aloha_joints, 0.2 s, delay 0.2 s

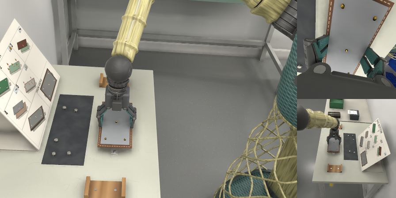R joints 120 37 34 102 111 52 -19, 749 -269 35, 0 0 -100, -90 43 0, 98. Torso joints 637. Base. Camera 1141 586 918, -40 -66 -63, -89 45 9
[2.100, 0.647, 0.591, 1.780, 1.933, 0.902, -0.327, 0.87, 0.637, 0.000, 0.000, 0.000]

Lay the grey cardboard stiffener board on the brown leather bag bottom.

[2.101, 0.649, 0.591, 1.781, 1.933, 0.903, -0.328, 1.00, 0.637, 0.000, 0.000, 0.000]
